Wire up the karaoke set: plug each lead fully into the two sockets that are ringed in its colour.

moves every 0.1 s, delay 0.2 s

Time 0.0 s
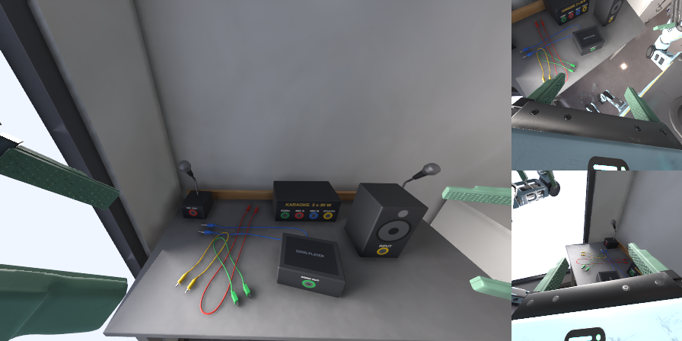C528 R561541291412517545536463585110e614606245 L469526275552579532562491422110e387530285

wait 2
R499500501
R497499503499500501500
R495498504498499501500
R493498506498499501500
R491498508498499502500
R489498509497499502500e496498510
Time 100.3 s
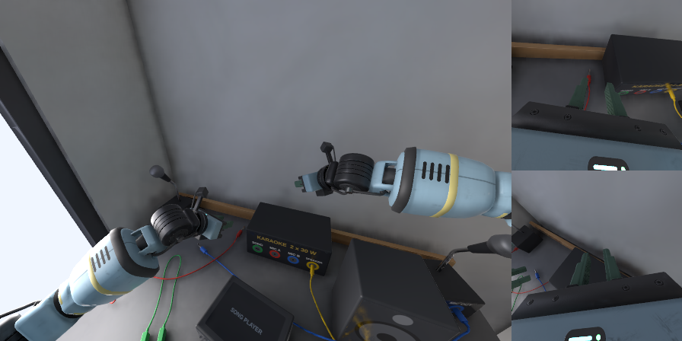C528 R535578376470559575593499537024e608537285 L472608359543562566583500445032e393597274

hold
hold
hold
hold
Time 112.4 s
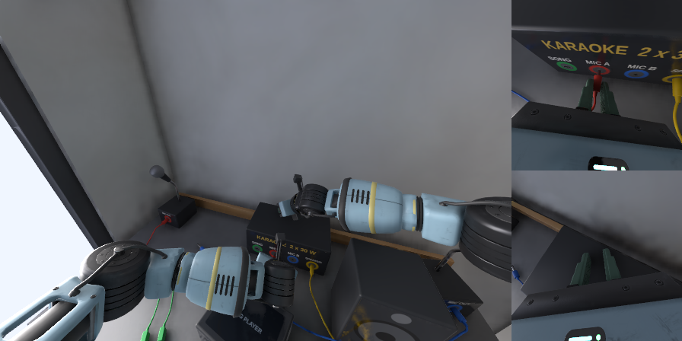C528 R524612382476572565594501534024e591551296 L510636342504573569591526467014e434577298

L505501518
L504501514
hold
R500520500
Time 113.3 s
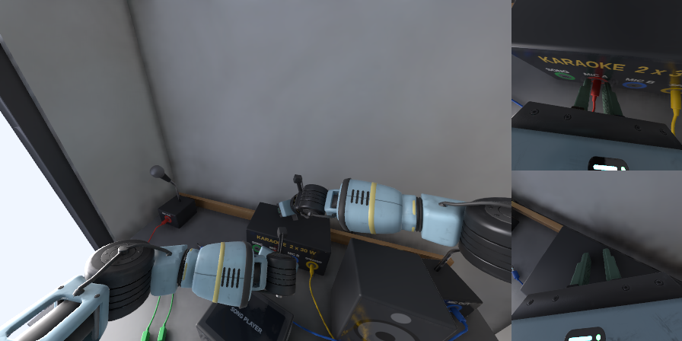C528 R524612381476572565594501534024e590551296 L512636347504572569591526467029e436577298

R503482497499500498500 L498499495
R508468492501500499500 L498490495
R515464484502501500500e523478488 L496481491500498500500
R520464476502501501500e530477482 L488472486499495499500e490486504
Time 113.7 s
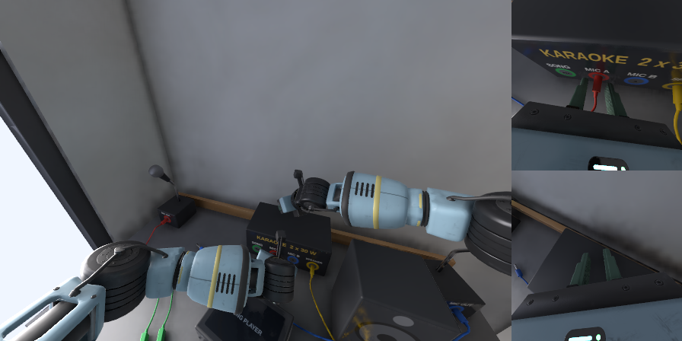C528 R525606379477574563594500534024e591548295 L511635343505571570591526467032e434577297

R524467471503500501500 L480467482499491498500e484484504
R525470470503501501500 L471468480499487497500e481485503
R525474471503501501500 L465472479499484497500e481479504
R521476475 L462475483500482497500e482470505
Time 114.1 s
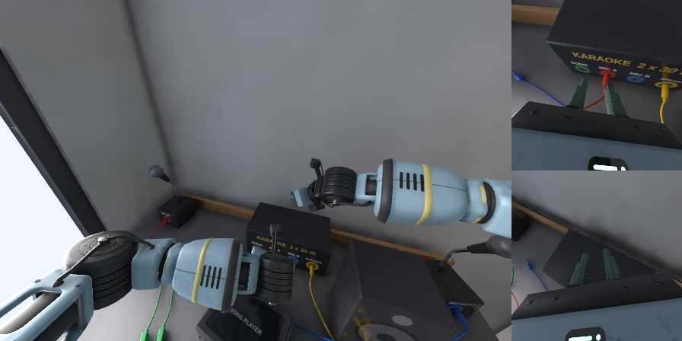C528 R533591369477571567594500533024e604539288 L504623337500572570594523476032e429572298

R518480479502500500500 L462481486500481496500e484468504
R513485484 L463486490499482496500e485471502
R510489488501501500500 L464489493500482496514e486472500
R505495494 L466493498500481497500e489474499
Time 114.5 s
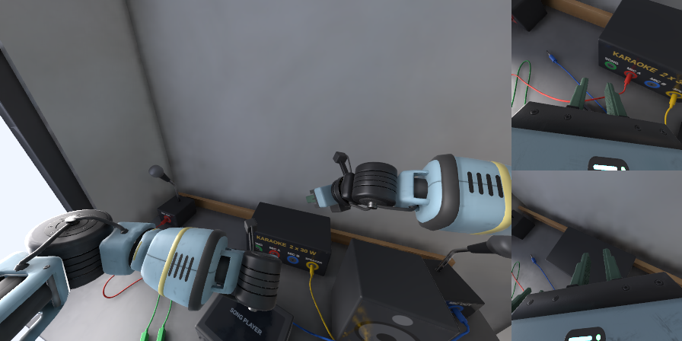C528 R542581358477568570594499533024e616535277 L488613330487572568598517501032e421561300

L468497502500481497500e489482498
L469502507500481496500e487496498
L471505511501482496500
R500500500 L473508516502482497500
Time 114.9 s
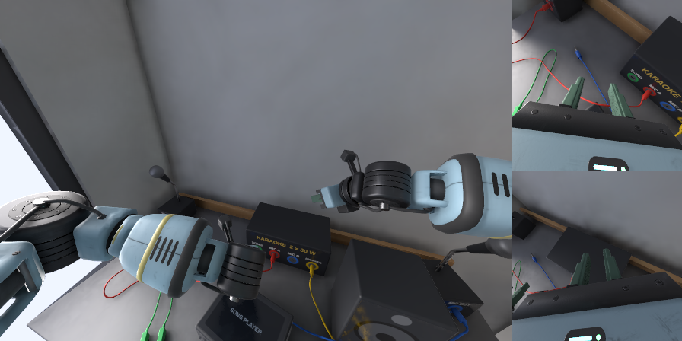C528 R544579356477568570595499532024e619534274 L474610330473573562595512528046e415551300

L475511520502482497500
L477517523502482497500
L478520527502482497500
L479523529502483497500
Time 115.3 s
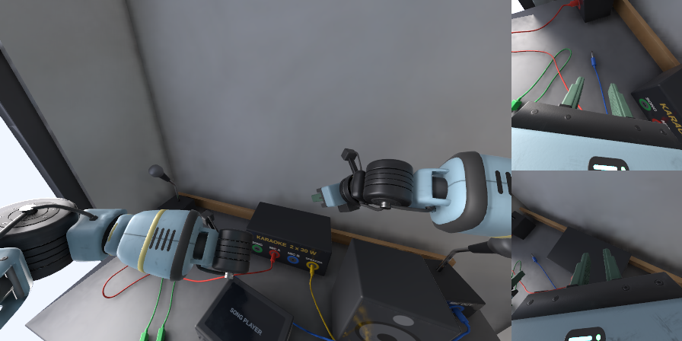C528 R544578356477568570595499532024e619534274 L463614337460574555585506553046e411553298

L481526530503485497500
L484527525502488498500
L488525520501491499500
L492521514501494499500
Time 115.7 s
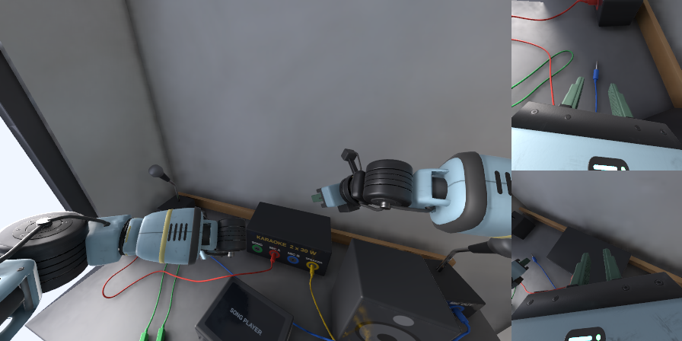C528 R544578356477568570595499532024e619534274 L454624350451574546569501572046e411560298

L495516508
L498509503
L500503500501500500500
hold
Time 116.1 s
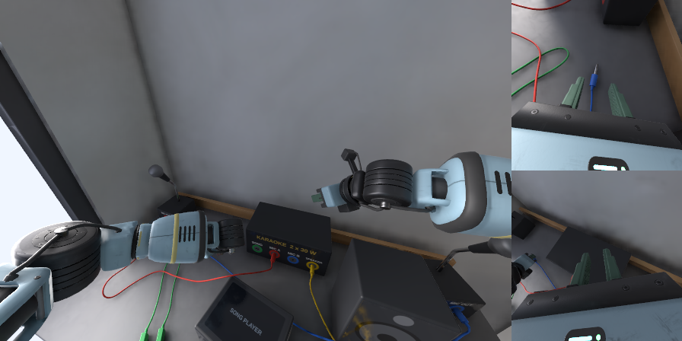C528 R544578356477568570595499532024e619534274 L450632355448574543564500577046e414566297

hold
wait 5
L500500499
L499499498
hold
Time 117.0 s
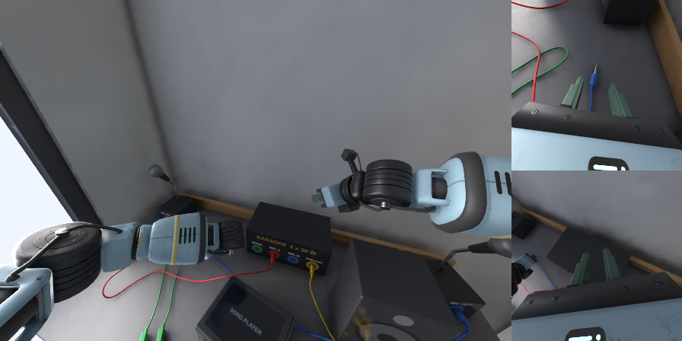C528 R544578356477568570595499532024e619534274 L451632355448573544564499577046e414566297

L500500500
Le502497500
hold
hold
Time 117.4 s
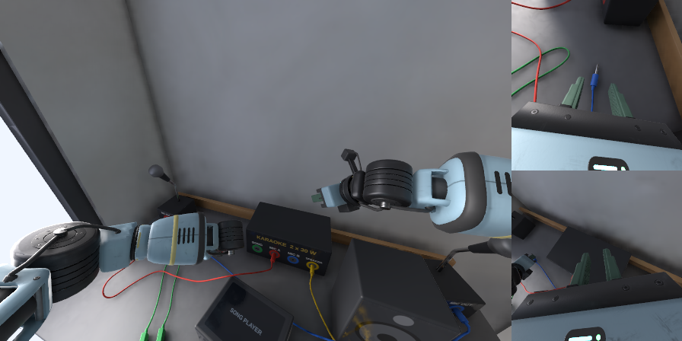C528 R544578356477568570595499532024e619534274 L450632354448573544564499577046e414566297

L495509503498501499485
L491516507498503499500
L490522507498503499500
L492523505
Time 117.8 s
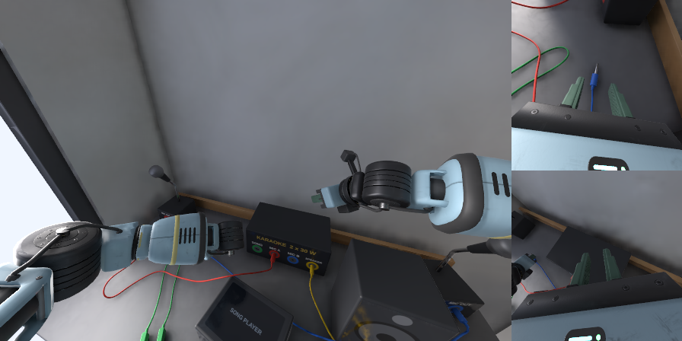C528 R544579356477568570595499532024e619534274 L450634355449574543564499577042e414566298

L496519503499501499500
L499514501
L500508500
hold
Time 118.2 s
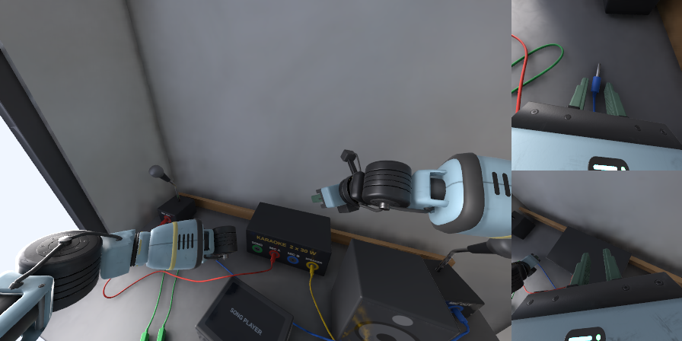C528 R544579356477568570595499532024e619534274 L446643357451576543566500575031e413570296

L500503500500500500469
hold
hold
hold
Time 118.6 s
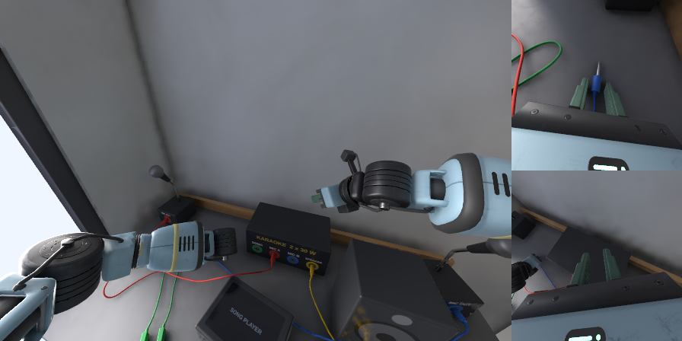C528 R544579356477568570595499532024e619534274 L446644358451576544567500575023e414571296

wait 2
L501492499
L504480497
L513468494
L523465488499501500500
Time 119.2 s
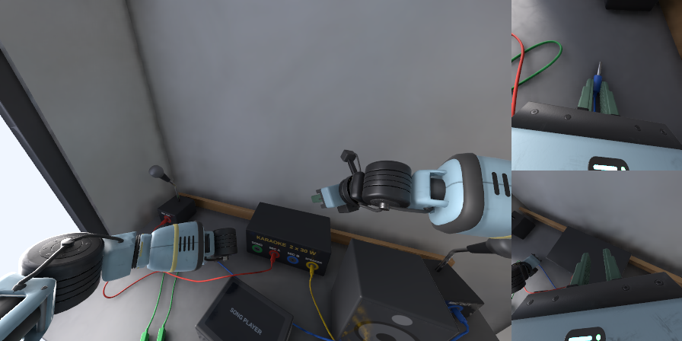C528 R544579356477568570595499532024e619534274 L447643357451576543567500575014e413571296

L534468483499503501500e514483507
L541475480499504501500
L545483478499506501500
L547486477499509501500
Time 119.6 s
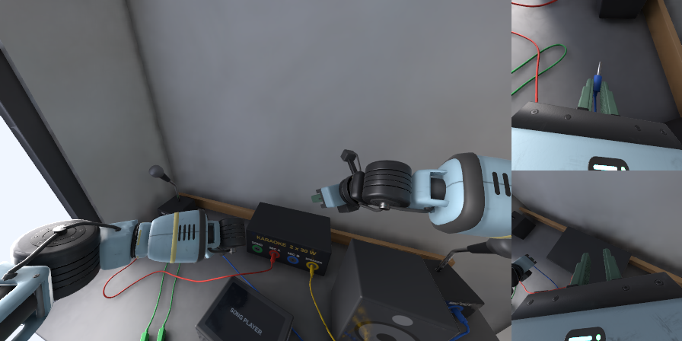C528 R544579356477568570595499532024e619534274 L456629353452576544568501573014e416564298

R500501501500503500500 L547492477498513503500
R501502502500508500500 L547495478498516503500
R501504504499512500500 L542499481498517503500
R500506506499514500500 L537501484498518503500
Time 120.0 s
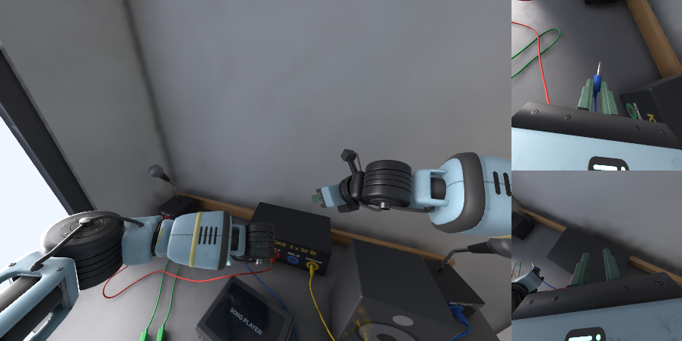C528 R544579356478568570595499530024e619534274 L476623343457576549578504563014e427562300

R498510510499516500500 L532502486498518503500
R497515513499517500500e476501520 L530502487498518504500e516495500
R496520516498518500500e472503523 L528503489499518504500e515493500
R495523519498518501500e469507523 L526504489499518504500e512496499
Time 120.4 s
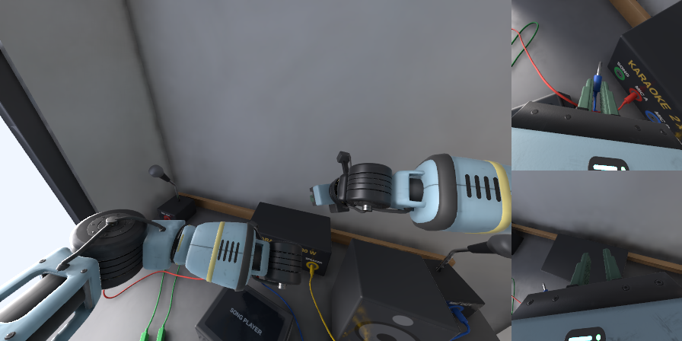C528 R544582359493569572599499511024e613535280 L493623335467575557591509540014e436561300

R493525520499518501500 L525505490499519504500
R493523520499518500500 L523505491499518504500
R494522517498517500500 L523505491500518503500
R495518515499517501500 L523505491500518503500
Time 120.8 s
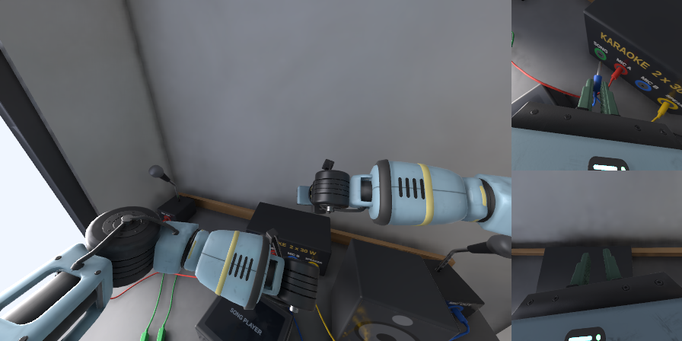C528 R542592367511571569599500484024e600538290 L504625331479574563598516514014e442560300

R497516511499517501500 L522506492500518504500
R498514508499516501500 L521506494500517504500
R499516505499514501500 L518507496501515503500
R499518503500511501500 L516507498501512502500
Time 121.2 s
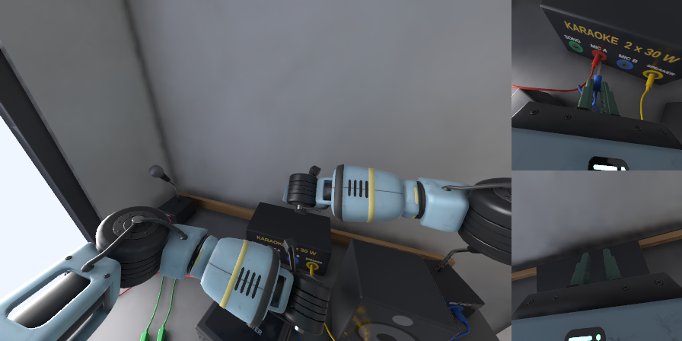C528 R540600373528573562591500459024e586543297 L514627327492574567597522487014e447559300

R500518501500507500500 L512508501500509502500
R500515501500503500500 L509507504500506501500
R500509501 L505505503
R500503500 L502502501500501500500
